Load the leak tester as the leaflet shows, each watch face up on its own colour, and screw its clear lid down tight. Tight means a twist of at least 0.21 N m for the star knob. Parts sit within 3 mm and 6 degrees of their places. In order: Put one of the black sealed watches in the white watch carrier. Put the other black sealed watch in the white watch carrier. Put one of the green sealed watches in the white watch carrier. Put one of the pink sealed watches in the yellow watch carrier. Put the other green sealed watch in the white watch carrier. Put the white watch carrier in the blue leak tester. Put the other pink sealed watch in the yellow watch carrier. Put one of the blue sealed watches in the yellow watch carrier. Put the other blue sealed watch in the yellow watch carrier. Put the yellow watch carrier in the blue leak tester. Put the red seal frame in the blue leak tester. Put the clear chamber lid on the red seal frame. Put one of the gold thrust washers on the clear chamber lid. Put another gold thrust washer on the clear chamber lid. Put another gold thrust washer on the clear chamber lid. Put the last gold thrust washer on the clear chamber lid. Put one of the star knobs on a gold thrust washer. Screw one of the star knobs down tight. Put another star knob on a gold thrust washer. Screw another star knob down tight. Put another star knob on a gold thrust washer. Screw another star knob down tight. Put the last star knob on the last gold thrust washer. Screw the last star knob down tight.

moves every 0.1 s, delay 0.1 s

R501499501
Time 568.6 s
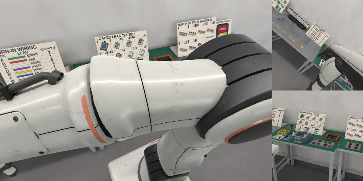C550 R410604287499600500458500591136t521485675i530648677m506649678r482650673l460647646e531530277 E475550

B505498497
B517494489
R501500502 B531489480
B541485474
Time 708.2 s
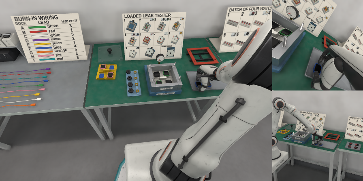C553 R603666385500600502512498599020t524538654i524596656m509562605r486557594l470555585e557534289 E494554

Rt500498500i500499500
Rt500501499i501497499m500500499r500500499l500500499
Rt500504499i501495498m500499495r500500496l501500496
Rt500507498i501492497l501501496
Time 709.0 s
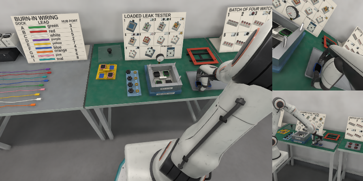C553 R603666385500600502512498599020t524537655i524595656m509562597r486557587l470556578e557534289 E494554

Rm500500496r500501496l500501497
hold
R499496500m500500496r500501496l500501497
R499488500
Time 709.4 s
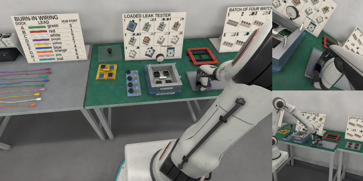C553 R603666385500600502512498599020t524537655i524595656m509561593r486558583l470558575e556534289 E494554

R497478500m500501497r499502498l500501498
R493469500
R485461501m500502499r499502499l500501499
R474456503
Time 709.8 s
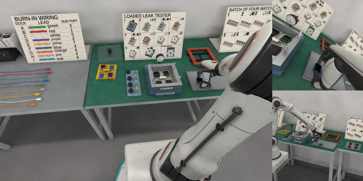C553 R601655385500600502512498599020t524538655i524595656m509563590r486560580l469559573e552532284 E494554

R463456504499499500500
R453458505
R446463507499498501500
R441469508
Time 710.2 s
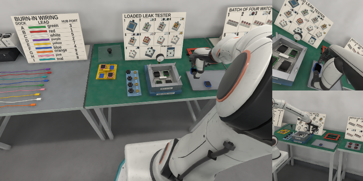C553 R583636387501600502511497599021t524538655i524595656m509564589r485561580l469560572e542529271 E494554

R439475508
R437479508499498501500
R436484509
R436488509500499501500
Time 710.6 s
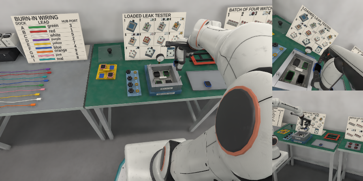C553 R557626391501600502509498600021t524538655i524595656m509564589r485561580l469560572e538530261 E494554

R435491508500499501500
R434493509500498501500
R434496510
R434500509500498502500
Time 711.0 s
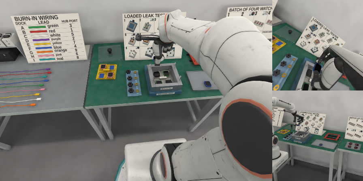C553 R528622396501600502507498600021t524538655i524595656m509564589r485561580l469560572e540530261 E494554

R434502509
R434505509501498501500
R434508509
R436512508500498502500
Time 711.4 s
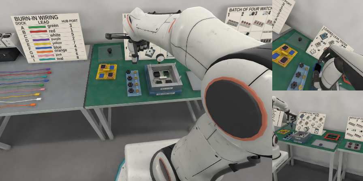C553 R499624400501600502505498600021t524538655i524595656m509564589r485561580l469560572e538529271 E494554

R437516508500498502500
R438519508
R439525508501498501500
R442531508
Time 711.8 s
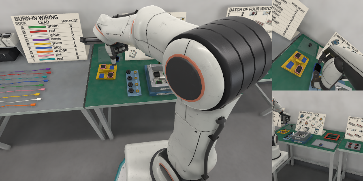C553 R471631403500600502504498600021t524538655i524595656m509564589r485561580l469560572e529532285 E494554

R450536507
R461539505500499502500
R472539504
R484535502501499502500
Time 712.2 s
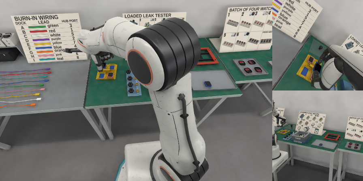C554 R450647406500600501502499600021t524538655i524595656m509564589r485561580l469560572e515539298 E494554

R493528500
R498519500t499508497i501493498r500501499
R501511500
hold
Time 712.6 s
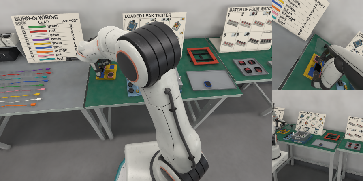C554 R447658407499600502502499600021t524538655i524596657m509564589r486561580l469560572e510543303 E494554

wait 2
R501499499
hold
R502499499
hold
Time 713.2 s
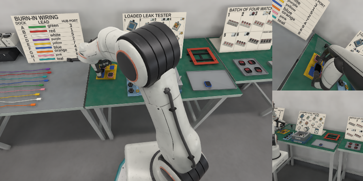C553 R447659407499600502501498600021t523538655i524596657m509564589r486561579l469560572e509543303 E494554

R502498499
hold
hold
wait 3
R499505497498500500500
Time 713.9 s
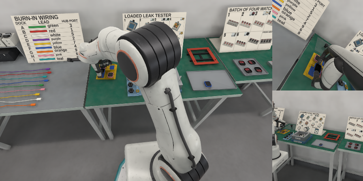C553 R447659407499600502501498600021t523538655i524596657m509564589r486561579l469560572e510543303 E494554

R496511495496500500500
R496513495496500500500
R498510496497500500500
R500507497
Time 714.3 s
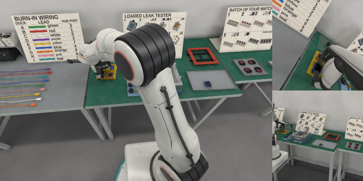C554 R446664405499600497502503600021t523538655i524596657m509564589r486561579l469560572e508545305 E494554

R501505499t501508497
R501502501
R501501502
R502501501503500500500
